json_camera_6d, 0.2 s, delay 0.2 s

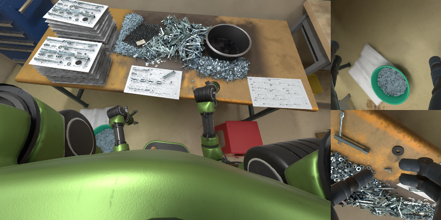R 246 -124 778, 3 -9 100, -87 48 7, 34, tips 0 -26 129, 12 25 131, -12 25 131. L -261 42 940, -8 -15 99, 57 80 17, 126, tips 0 75 145, 12 -74 147, -12 -74 147. Camera 1533, 0 -36 -93
{"right": {"position": [0.246, -0.124, 0.778], "rotation": [0.485, 0.872, 0.066, -0.874, 0.481, 0.067], "gripper": 0.034, "thumb": [0.000, -0.026, 0.129], "index": [0.012, 0.025, 0.131], "middle": [-0.012, 0.025, 0.131]}, "left": {"position": [-0.261, 0.042, 0.940], "rotation": [0.816, -0.578, -0.018, 0.573, 0.803, 0.167], "gripper": 0.126, "thumb": [0.000, 0.075, 0.145], "index": [0.012, -0.074, 0.147], "middle": [-0.012, -0.074, 0.147]}}

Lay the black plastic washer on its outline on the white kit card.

{"right": {"position": [0.226, -0.137, 0.828], "rotation": [0.481, 0.855, -0.193, -0.877, 0.472, -0.092], "gripper": 0.034, "thumb": [0.000, -0.027, 0.130], "index": [0.012, 0.025, 0.131], "middle": [-0.012, 0.025, 0.131]}, "left": {"position": [-0.261, 0.042, 0.941], "rotation": [0.816, -0.578, -0.017, 0.573, 0.803, 0.166], "gripper": 0.126, "thumb": [0.000, 0.075, 0.145], "index": [0.012, -0.074, 0.147], "middle": [-0.012, -0.074, 0.147]}}
